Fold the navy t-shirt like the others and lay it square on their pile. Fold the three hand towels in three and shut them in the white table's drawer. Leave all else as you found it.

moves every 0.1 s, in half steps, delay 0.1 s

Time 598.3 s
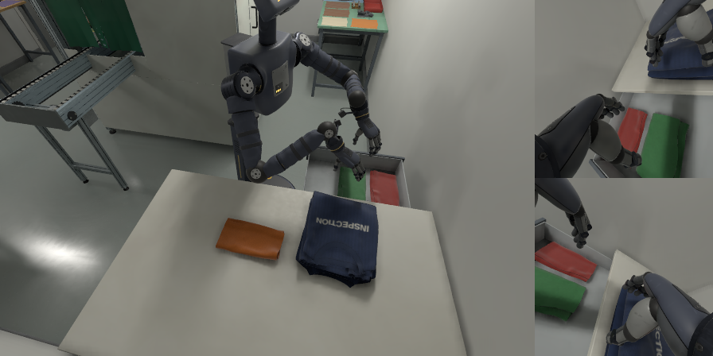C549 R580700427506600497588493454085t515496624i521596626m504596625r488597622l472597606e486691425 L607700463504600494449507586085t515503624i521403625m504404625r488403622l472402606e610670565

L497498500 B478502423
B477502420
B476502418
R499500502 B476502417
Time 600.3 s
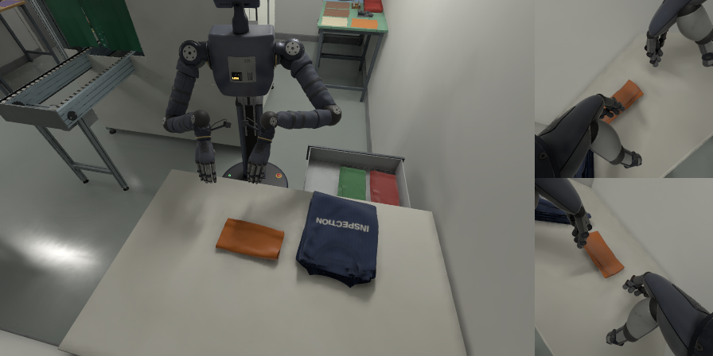C549 R441700434501600493513493401085t515496624i521596626m504596625r488597622l472597606e385691509 L486700431498600494541507591085t515503624i521403625m504404625r488403622l472402606e571670487

hold
hold
hold
hold
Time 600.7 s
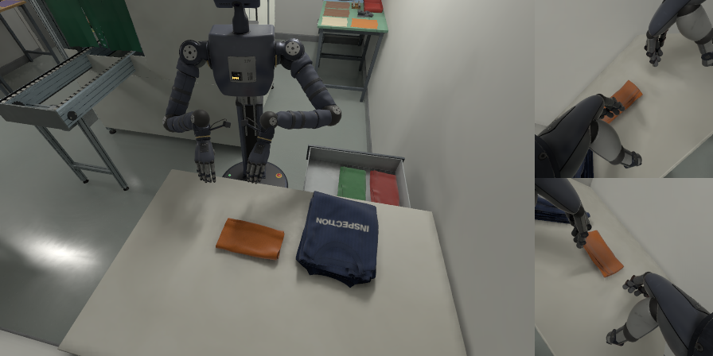C549 R441700434501600493513493401085t515496624i521596626m504596625r488597622l472597606e385691509 L486700432497600494542507591085t515503624i521403625m504404625r488403622l472402606e571670487

R515512469500502500500 L514512461 B500500500
R529526439502502500500 L531526421502502500500
R537534424502502500500 L538532404
R535534426502504500500 L534532406502502500500
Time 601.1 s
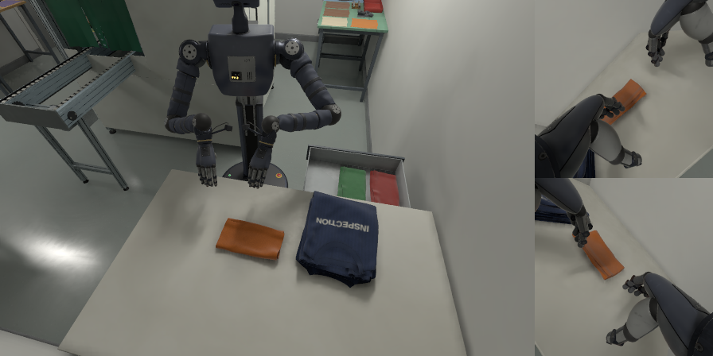C549 R443701430501600494512493401085t515496624i521596626m504596625r488597622l472597606e389691506 L488701427498600494542507591085t515503624i521403625m504404625r488403622l472402606e571669487

R533530432502504500500 L530530415502504498500
R529526437500504500500 L529526421
R527526441500504500500 L527526425500502500500
R528528443500504500500 L527528429500502500500
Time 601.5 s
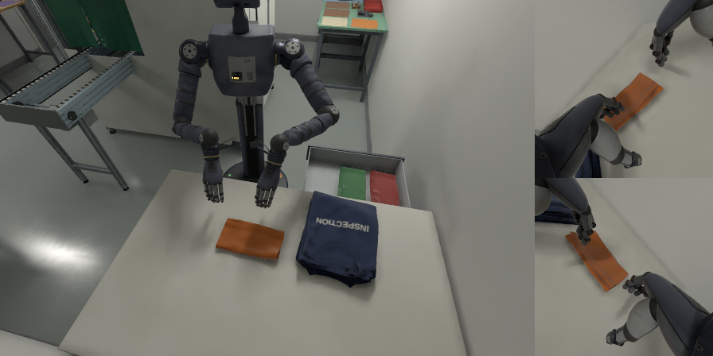C549 R450709413501600496509496400085t515496624i521596626m504596625r488597622l472597606e399688498 L496709405499600496544504590085t515503624i521403625m504404625r488403622l472402606e567667483

R526528447500504500500 L525528433500502500500
R522528451 L523528439500502500500
R520526457500504500500 L520526445500502500500
R518524461 L516524451500502498500
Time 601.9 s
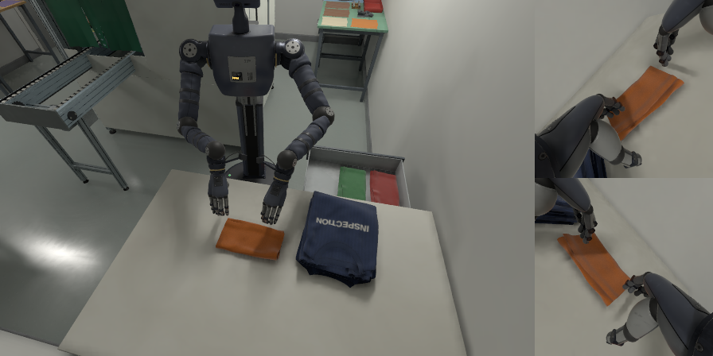C549 R456715402500600497507497400085t515496624i521596626m504596625r488597622l472597606e408685492 L501715391499600498546503589085t515503624i521403625m504404625r488403622l472402606e560666479

R517524465500504500500 L514524457500502498500
R513524469502504500500 L514524461500502498500
R511522475502504500500 L513526469502502500500
R509524482 L509524476502502500500
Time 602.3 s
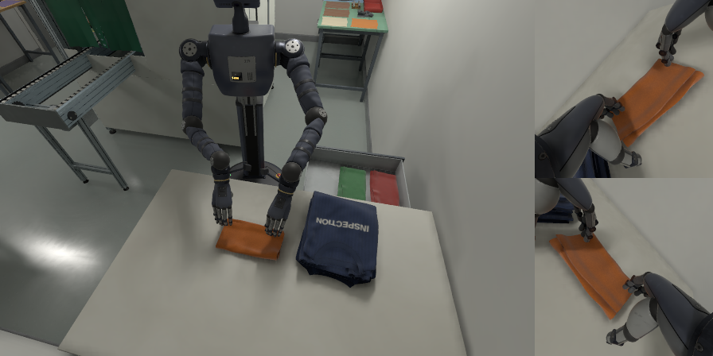C549 R459721394500600499504499400085t515496624i521596626m504596625r488597622l472597606e416681488 L505721381500600499547501588085t515503624i521403625m504404625r488403622l472402606e551664474

R505524488500504500500 L505522484500502498500
R504522494 L502522490500502498500
R502520498500502500500 L502522496
R500520500 L500520500
